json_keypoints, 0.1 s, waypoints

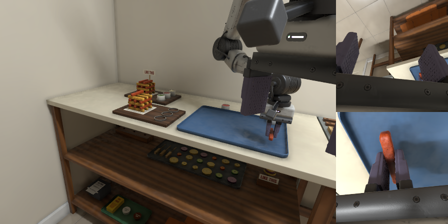R 71 -40 53, 0 0 -100, 60 -80 0, 13. L 460 230 265, 0 0 -100, 0 -100 0, 94. Base. Camera 680 353 346, -42 -84 -35, -90 44 4
{"right": {"points": [71.2, -40.4, 172.7, 61.4, -26.9, 52.8, 81.2, -53.3, 52.7]}, "left": {"points": [460.5, 230.1, 385.4, 460.5, 173.1, 265.3, 460.4, 287.1, 265.4]}, "base": [0.0, 0.0, 0.000]}

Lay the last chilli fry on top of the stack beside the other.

{"right": {"points": [114.0, -106.2, 191.6, 104.8, -93.3, 71.7, 122.9, -117.6, 71.5]}, "left": {"points": [460.7, 229.2, 385.4, 460.7, 172.2, 265.4, 460.7, 286.2, 265.4]}, "base": [0.4, -0.4, 0.000]}
